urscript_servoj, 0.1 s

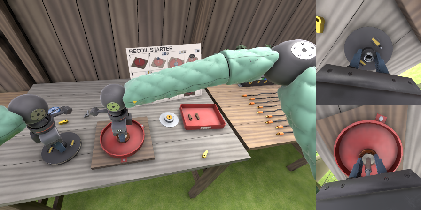R joints 117 6 -109 98 -65 72 -5, 653 217 46, 0 0 -100, 100 -1 0, 35. L joints 123 73 -119 116 99 -88 -20, 654 462 30, 0 0 -100, -86 -50 0, 38. Torso joints 465. Base. Camera 301 167 560, 69 -18 -70, -20 -98 6
servoj([2.0382, 0.1014, -1.8983, 1.7143, -1.1346, 1.2550, -0.0923]) # right
rq_move(174) # right
servoj([2.1449, 1.2751, -2.0761, 2.0180, 1.7249, -1.5399, -0.3418]) # left
rq_move(167) # left
set_torso([0.465])
set_base([0.000, 0.000, 0.0000])

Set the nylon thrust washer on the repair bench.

servoj([2.0384, 0.1008, -1.8975, 1.7127, -1.1333, 1.2568, -0.0932]) # right
rq_move(254) # right
servoj([2.1440, 1.2754, -2.0766, 2.0180, 1.7254, -1.5391, -0.3421]) # left
rq_move(121) # left
set_base([0.000, 0.000, 0.0005])
